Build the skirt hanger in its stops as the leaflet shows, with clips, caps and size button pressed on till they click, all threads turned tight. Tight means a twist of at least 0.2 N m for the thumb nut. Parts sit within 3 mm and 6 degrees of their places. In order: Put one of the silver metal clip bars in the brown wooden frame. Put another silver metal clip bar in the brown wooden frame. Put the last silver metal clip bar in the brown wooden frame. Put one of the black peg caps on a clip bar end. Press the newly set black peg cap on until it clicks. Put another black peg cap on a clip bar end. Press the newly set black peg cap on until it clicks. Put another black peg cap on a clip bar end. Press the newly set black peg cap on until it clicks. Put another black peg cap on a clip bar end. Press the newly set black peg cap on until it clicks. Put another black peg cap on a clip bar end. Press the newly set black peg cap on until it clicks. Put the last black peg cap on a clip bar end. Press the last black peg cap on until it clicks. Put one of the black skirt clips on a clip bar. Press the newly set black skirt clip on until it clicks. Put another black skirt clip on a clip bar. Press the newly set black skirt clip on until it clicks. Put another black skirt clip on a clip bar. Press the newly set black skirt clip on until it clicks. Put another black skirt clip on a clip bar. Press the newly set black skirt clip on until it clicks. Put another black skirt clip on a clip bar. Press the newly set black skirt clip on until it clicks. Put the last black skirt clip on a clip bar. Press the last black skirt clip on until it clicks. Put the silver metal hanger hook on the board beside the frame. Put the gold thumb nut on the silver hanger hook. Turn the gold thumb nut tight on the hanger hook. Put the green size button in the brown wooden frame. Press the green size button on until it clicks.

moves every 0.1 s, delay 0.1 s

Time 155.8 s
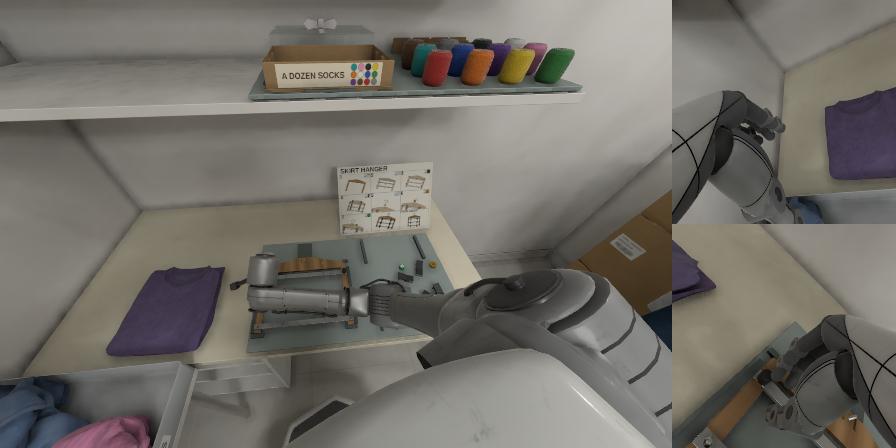C546 R441676355499600501466499594026t515530634i526571636m507572635r489543571e537635310 L349590273500600500548500412104t509510633i525388635m506387635r489387631e361573168 E471546

R551498488500512499500e532510483
R553500489500515500500e532511479
R554501489499516499500e531510477
R554501488499517499500e529508476
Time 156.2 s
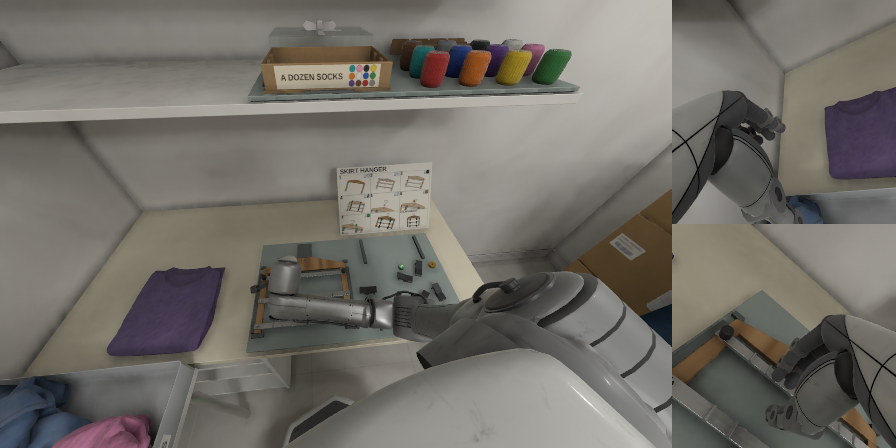C546 R461675351499600501481499598026t515530634i525571636m507572635r489543571e551640304 L349590273500600500548500412104t509510633i525388635m506387635r489387631e360573168 E471546

R554500488500517499500e529507475
R555500488500517499500e529505474
R555500489500517499500e529503474
R554500489500518499500e528502474
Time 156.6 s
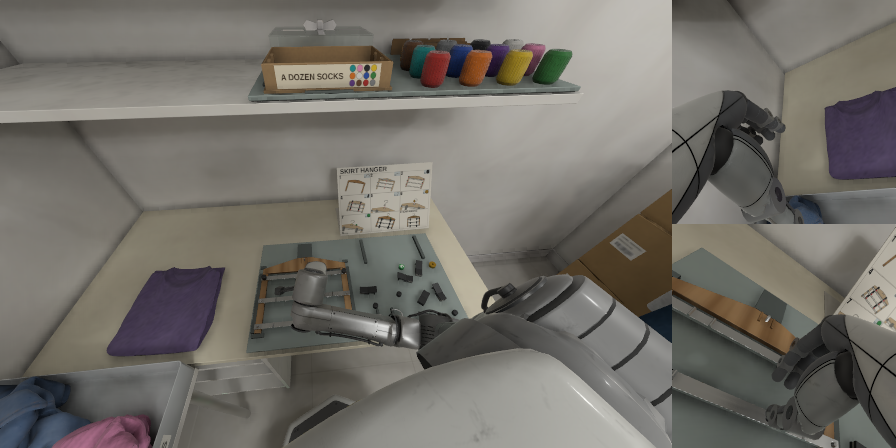C546 R484675346500600500506500600026t515530634i525571636m507572635r489543571e565643292 L349590273500600500548500412104t509510633i525388635m506387635r489387631e360573168 E471546

R554501488500518499500e527501473
R555501488500517499500e528499472
R555500488500517499500e527497472
R555500488500517499500e526496472
